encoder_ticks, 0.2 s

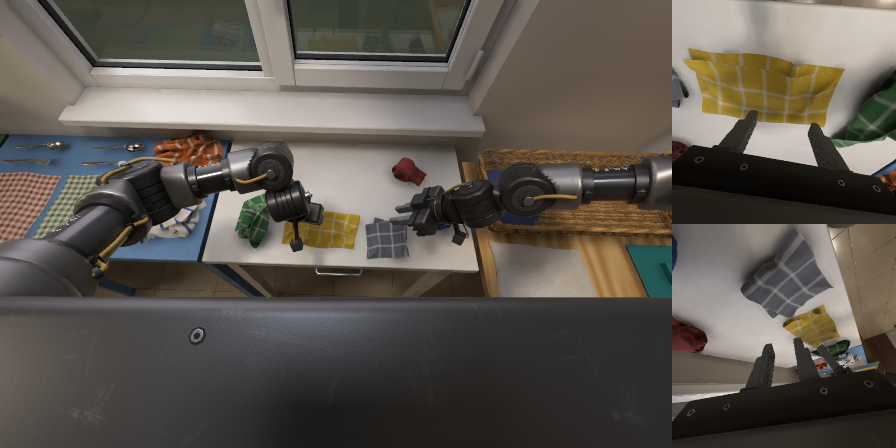R joints 70 49 -113 118 -18 -24 73, 437 -159 917, 29 55 -78, -88 48 1, 28. L joints 53 17 -81 101 -84 -53 153, 458 83 864, 31 -7 -95, 20 98 -1, 71. Torso joints 864. Base. Head 0 64. Camera 112 0 1539, 43 0 -90, 0 -100 0
2840,2608,760,3396,1848,1778,2877,28,2645,2243,1129,3194,1098,1449,3790,71,864,0,0,2048,2049,2779

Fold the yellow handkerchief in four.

2845,2683,756,3369,1882,1914,2770,28,2668,2187,1074,3130,1117,1454,3883,71,864,0,0,2048,2049,2778
